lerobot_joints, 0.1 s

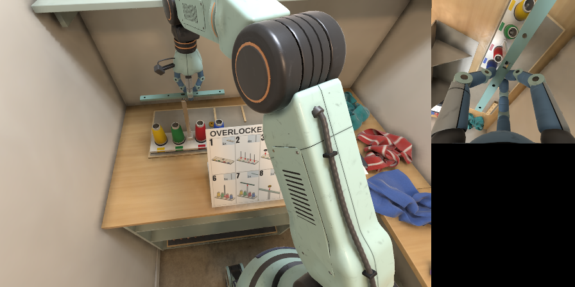R joints -21 37 62 0 77 22, 570 220 279, -1 3 -100, 100 -3 -1, 13, tips 0 -22 147, 10 6 144, -8 7 144. Torso joints 315. Base. Camera 41 201 707, 58 -7 -81, -12 -99 0
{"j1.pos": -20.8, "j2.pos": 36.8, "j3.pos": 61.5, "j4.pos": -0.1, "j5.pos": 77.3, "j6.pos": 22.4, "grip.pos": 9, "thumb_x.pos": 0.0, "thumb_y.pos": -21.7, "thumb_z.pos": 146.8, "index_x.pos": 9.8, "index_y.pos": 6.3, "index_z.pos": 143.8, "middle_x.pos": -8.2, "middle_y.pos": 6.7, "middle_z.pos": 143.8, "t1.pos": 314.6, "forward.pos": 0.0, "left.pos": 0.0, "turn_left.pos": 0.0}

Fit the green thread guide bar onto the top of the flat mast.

{"j1.pos": -20.8, "j2.pos": 36.9, "j3.pos": 61.7, "j4.pos": -0.1, "j5.pos": 77.1, "j6.pos": 22.4, "grip.pos": 0, "thumb_x.pos": 0.0, "thumb_y.pos": -5.4, "thumb_z.pos": 138.9, "index_x.pos": 10.2, "index_y.pos": -3.3, "index_z.pos": 141.4, "middle_x.pos": -7.6, "middle_y.pos": -3.9, "middle_z.pos": 140.7, "t1.pos": 314.7, "forward.pos": -0.1, "left.pos": 0.1, "turn_left.pos": 0.0}
